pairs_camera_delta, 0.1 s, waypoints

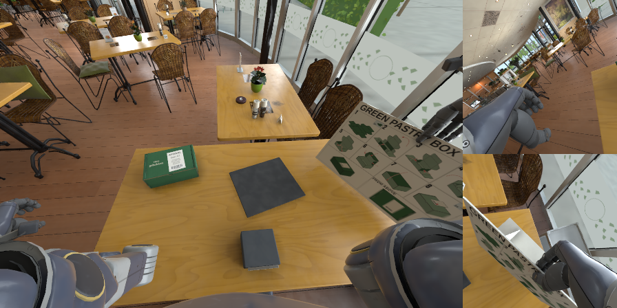R 586 -49 476, -32 77 54, 69 -20 69, 0, tips 16 39 124, 21 53 126, 4 51 124, -13 48 121, -27 49 110. L -580 183 458, -23 34 91, 56 81 -16, 41, tips 15 -19 124, 21 -75 125, 4 -75 125, -13 -76 122, -28 -77 109. Base. Head -3 52. Camera 696, 0 -62 -78

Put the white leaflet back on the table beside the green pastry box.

R: position x=-2 y=+0 z=-1 rotation rx=+0.1 ry=+0.3 rz=+0.0 thumb thumb_x=+0 thumb_y=+20 thumb_z=-8 index index_x=-1 index_y=-13 index_z=-5 middle middle_x=+0 middle_y=-4 middle_z=-2 ring ring_x=+1 ring_y=-2 ring_z=-1 little little_x=+0 little_y=+1 little_z=+0 | L: position x=-1 y=+1 z=+0 rotation rx=+0.0 ry=+0.1 rz=-0.1 thumb thumb_x=+0 thumb_y=+0 thumb_z=+0 index index_x=+0 index_y=+0 index_z=+0 middle middle_x=+0 middle_y=+0 middle_z=+0 ring ring_x=+0 ring_y=+0 ring_z=+0 little little_x=+0 little_y=+1 little_z=+0 | base forward=+1 left=+0 turn_left=+0.0 | head pan=+1.0 tilt=-0.3
